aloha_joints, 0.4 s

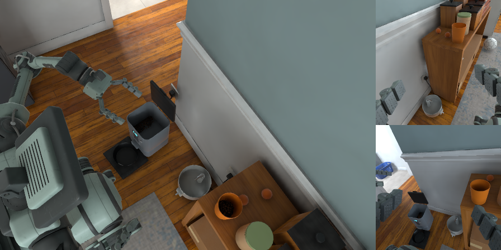R joints 18 68 67 136 -62 98 49, 314 -301 1001, 80 48 -37, 32 -85 -41, 116. L joints 52 63 -18 135 -83 63 17, 458 96 903, 48 -77 -41, -80 -58 15, 116. Torso joints 123. Camera 296 -342 1757, 31 31 -90, 84 -54 10
[0.902, 1.094, -0.308, 2.363, -1.457, 1.092, 0.300, 1.00, 0.316, 1.194, 1.173, 2.373, -1.085, 1.711, 0.851, 1.00, 0.123]

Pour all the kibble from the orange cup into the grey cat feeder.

[1.113, 0.789, -0.641, 2.354, -1.849, 1.205, 0.555, 1.00, 0.316, 1.189, 1.174, 2.375, -1.085, 1.712, 0.850, 1.00, 0.123]
